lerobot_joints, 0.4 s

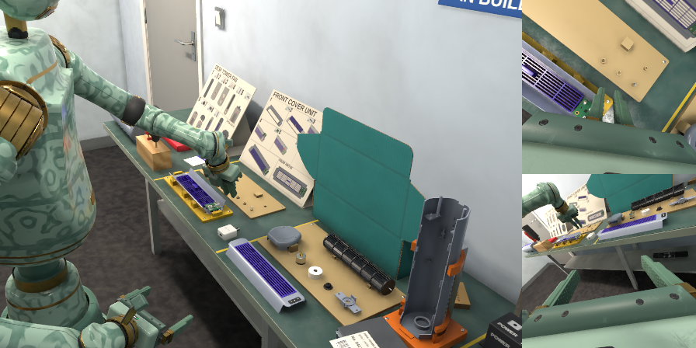R joints -33 33 2 102 -62 47 -116, 295 -255 74, 66 71 -25, 68 -71 -20, 110. L joints 49 29 -65 85 58 -103 -55, 528 232 70, 31 28 -91, 67 -74 0, 16. Torso joints 373. Base. Camera 279 -1115 814, 22 87 -44, 97 -24 2
{"right_j1.pos": -33.4, "right_j2.pos": 33.1, "right_j3.pos": 1.7, "right_j4.pos": 102.2, "right_j5.pos": -61.9, "right_j6.pos": 46.8, "right_j7.pos": -116.1, "right_grip.pos": 100, "left_j1.pos": 48.7, "left_j2.pos": 29.5, "left_j3.pos": -65.4, "left_j4.pos": 85.1, "left_j5.pos": 58.3, "left_j6.pos": -103.3, "left_j7.pos": -54.8, "left_grip.pos": 15, "t1.pos": 373.3, "forward.pos": 0.0, "left.pos": 0.0, "turn_left.pos": 0.0}

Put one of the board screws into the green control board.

{"right_j1.pos": -33.4, "right_j2.pos": 33.1, "right_j3.pos": 1.7, "right_j4.pos": 102.2, "right_j5.pos": -61.9, "right_j6.pos": 46.8, "right_j7.pos": -116.1, "right_grip.pos": 100, "left_j1.pos": 52.0, "left_j2.pos": 30.1, "left_j3.pos": -68.0, "left_j4.pos": 81.2, "left_j5.pos": 56.4, "left_j6.pos": -89.3, "left_j7.pos": -78.2, "left_grip.pos": 15, "t1.pos": 373.3, "forward.pos": 0.0, "left.pos": 0.0, "turn_left.pos": 0.0}
